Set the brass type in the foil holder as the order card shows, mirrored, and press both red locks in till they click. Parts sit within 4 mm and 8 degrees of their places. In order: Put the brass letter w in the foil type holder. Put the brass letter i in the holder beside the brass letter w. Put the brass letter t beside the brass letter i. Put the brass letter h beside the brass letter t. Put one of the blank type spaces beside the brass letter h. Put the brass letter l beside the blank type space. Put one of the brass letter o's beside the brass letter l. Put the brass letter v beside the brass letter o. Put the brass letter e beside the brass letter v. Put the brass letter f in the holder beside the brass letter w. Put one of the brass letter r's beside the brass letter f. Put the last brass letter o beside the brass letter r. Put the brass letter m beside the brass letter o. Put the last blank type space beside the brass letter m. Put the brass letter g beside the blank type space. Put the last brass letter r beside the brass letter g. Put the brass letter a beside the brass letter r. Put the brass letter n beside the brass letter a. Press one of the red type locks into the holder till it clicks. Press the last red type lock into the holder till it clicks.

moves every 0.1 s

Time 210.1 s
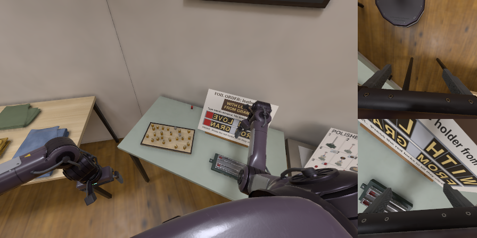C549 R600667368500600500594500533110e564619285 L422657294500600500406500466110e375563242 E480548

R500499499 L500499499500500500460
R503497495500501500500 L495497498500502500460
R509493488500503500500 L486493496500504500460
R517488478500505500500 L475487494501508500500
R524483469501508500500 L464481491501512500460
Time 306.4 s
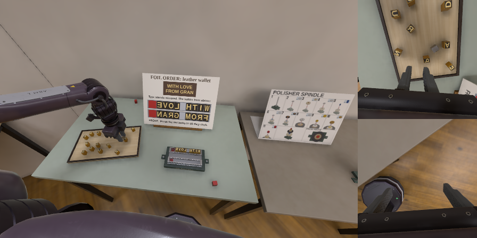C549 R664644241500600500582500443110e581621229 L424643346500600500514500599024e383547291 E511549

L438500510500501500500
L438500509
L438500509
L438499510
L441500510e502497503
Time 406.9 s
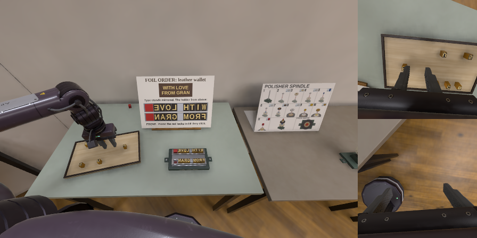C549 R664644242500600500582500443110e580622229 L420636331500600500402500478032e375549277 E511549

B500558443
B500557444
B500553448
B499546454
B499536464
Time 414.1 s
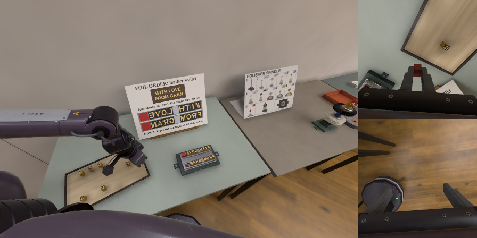C549 R664644242500600500582500443110e581622229 L461641314511599513423500564016e383547291 E511549

L559500487500521500500
L560500492500521500500
L561499496502522500500e563494544
L560499500504521501500e565494536
L555500504506519502500e563497527
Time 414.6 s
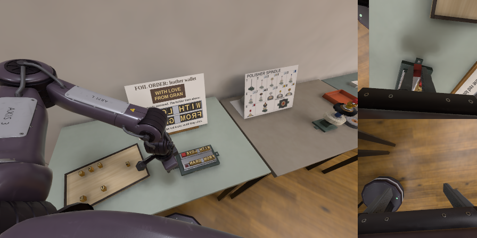C549 R664644241500600500582500443110e580621229 L494641311513598512455495589016e415543317 E511549

L548503504506517502500e555499518
L535507504506513502500
L522509504505509502500
L510505503503505501500
hold
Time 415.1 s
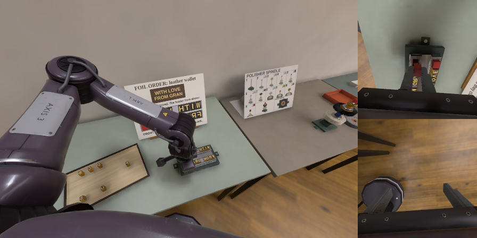C549 R664644241500600500582500443110e580622229 L508644314512598517472486595016e436544322 E511549

hold
hold
hold
hold
L499506499501499500500
L499512500
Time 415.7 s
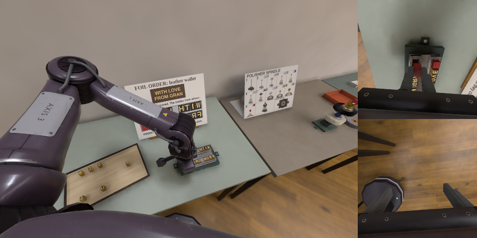C549 R664644241500600500582500443110e580622229 L508645314512598518472486595016e437545323 E511549

L499511500501499499500
L499507499
L499503497
L500501496499500500500
L499502497496500499500
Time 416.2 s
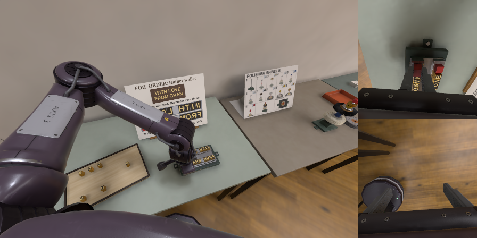C549 R664644241500600500582500443110e580622229 L509649313513597518471486595016e438548323 E511549

L499504499493500498500
L498506500491500497500
L498506500492500497500
L498503500495500498500
hold
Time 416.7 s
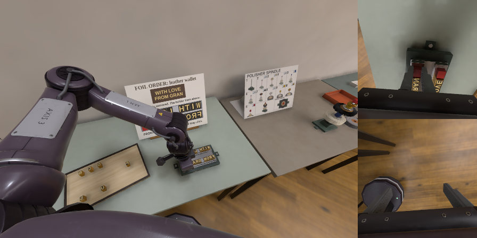C549 R664644241500600500582500443110e581622229 L509651314517598505471500596016e431550322 E511549

hold
hold
L499504500
L499506500
L499509500
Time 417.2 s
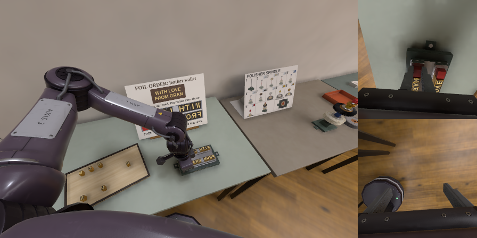C549 R664644242500600501582500443110e581622229 L509651314517598505470500596016e431550323 E511549

L499510500
L499510500
L499509500
L499505500
L499501500e503498501
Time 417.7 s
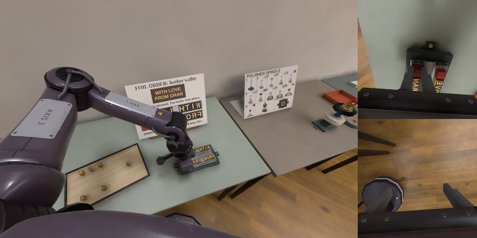C549 R664644242500600500582500443110e581621229 L508651314517598505470500596016e431551322 E511549

L499499500e503497501
L499497500e503497501
hold
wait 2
L499497500501500500510
L499497500501500500508
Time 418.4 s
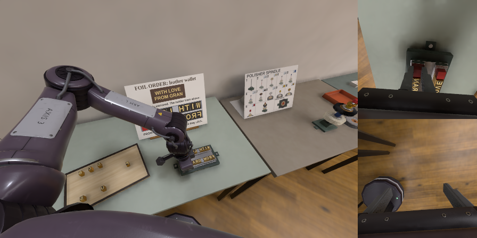C549 R664644241500600500582500443110e580622229 L508651313517598505470500595016e431550322 E511549

hold
hold
hold
hold
L499495498
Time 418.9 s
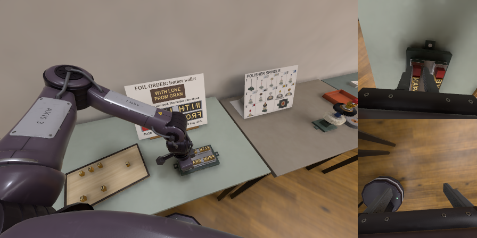C549 R664644241500600500582500443110e580622229 L508651314517598506470500595024e431549322 E511549

L499486498
L495478499500500500516
L488474499
L478476500
L468484500
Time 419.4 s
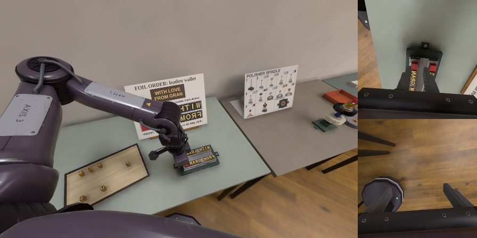C549 R664644241500600500582500443110e580622229 L502639314517598506470499595032e424543320 E511549

L459489500e459492484
L454491501e453492478
L453489501e453494473
L457486500
L465486500
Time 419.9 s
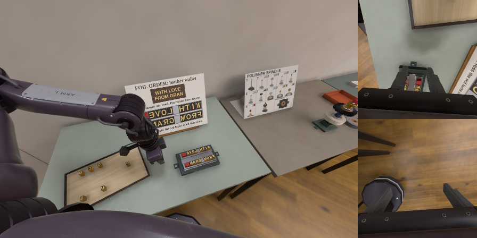C549 R664644241500600500582500443110e581621229 L479632315517598506470500595040e399540307 E511549

L475489500
L485493500
hold
hold
hold
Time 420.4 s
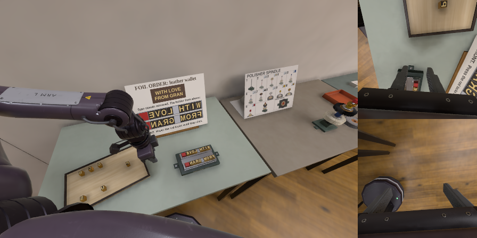C549 R664644241500600500582500443110e581621229 L473630315517598506470500596040e392540301 E511549

hold
hold
hold
hold
hold
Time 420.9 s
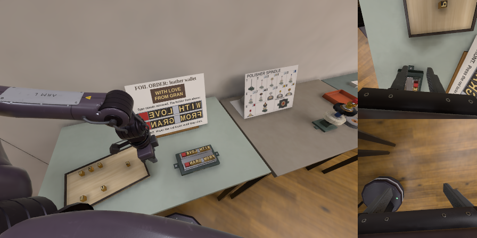C549 R664644241500600500582500443110e581621229 L474630315517598506470500595040e392540301 E511549

hold
hold
hold
hold
hold
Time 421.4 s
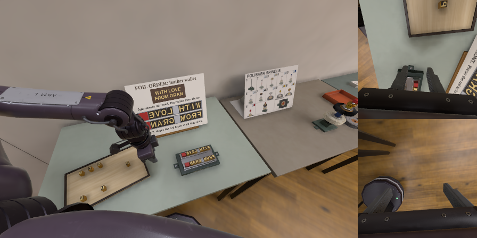C549 R664644241500600500582500443110e581621229 L474630315517598506470500595040e392540301 E511549

done
